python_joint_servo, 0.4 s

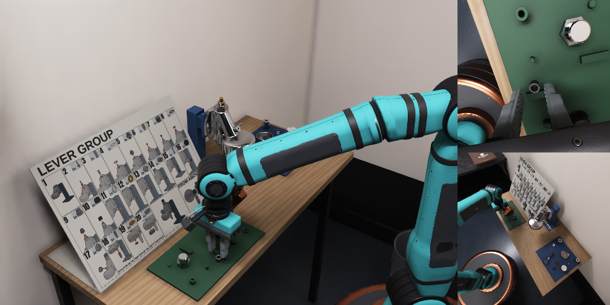R joints -59 -2 114 0 68 129, 344 475 52, 0 0 -100, 94 35 0, 28. Base. Camera -399 919 906, 70 -45 -55, -55 -84 -1
arm.servo_j([-1.034, -0.037, 1.981, -0.001, 1.194, 2.247])
arm.gripper.move(0.028)
base.move(0.000, 0.000, 0.000)

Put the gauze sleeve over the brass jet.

arm.servo_j([-1.032, -0.026, 2.006, 0.001, 1.159, 2.243])
